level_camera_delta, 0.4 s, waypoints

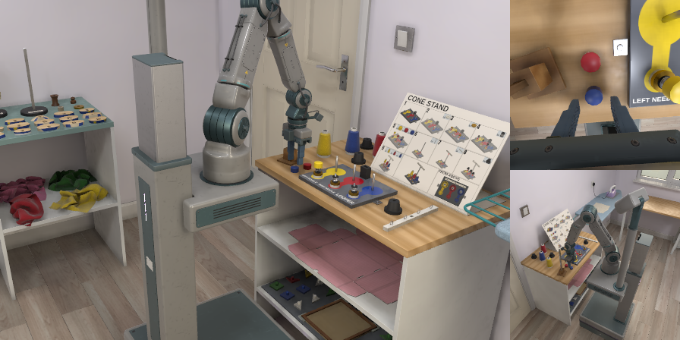R 151 715 1785, -1 100 0, 54 0 -84, 44. Base. Camera 1524, 0 39 92, 100 -1 0

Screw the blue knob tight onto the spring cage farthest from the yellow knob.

R499533502 B500500500
